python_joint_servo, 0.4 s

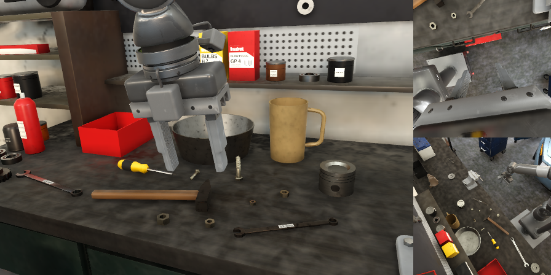R joints -20 2 6 107 7 63 109, 473 229 1105, 8 17 -98, 99 5 9, 59. Camera 659 -138 1279, -39 86 -33, 92 40 -5
arm.servo_j([-0.344, 0.041, 0.101, 1.863, 0.126, 1.092, 1.904])
arm.gripper.move(0.059)

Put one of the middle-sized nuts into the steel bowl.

arm.servo_j([-0.422, 0.038, 0.164, 2.048, 0.188, 0.803, 2.262])
arm.gripper.move(0.044)
